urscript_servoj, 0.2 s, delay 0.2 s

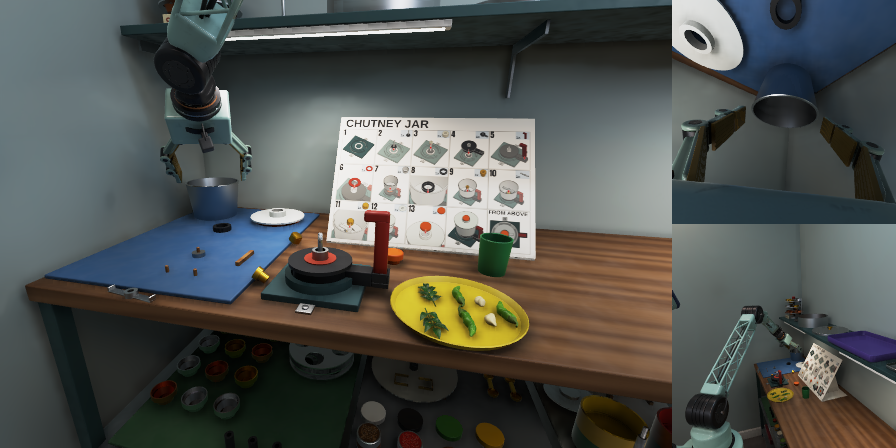R joints 11 54 68 -52 25 -111, 1177 -333 123, 57 -44 -70, 62 79 0, 143. Torso joints 31. Camera 416 180 266, 55 -78 -30, -81 -58 1
servoj([0.1895, 0.9374, 1.1885, -0.9073, 0.4277, -1.9345])
rq_move(48)
set_torso([0.031])

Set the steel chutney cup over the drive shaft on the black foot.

servoj([0.1938, 0.9718, 1.1585, -0.9157, 0.4211, -1.9281])
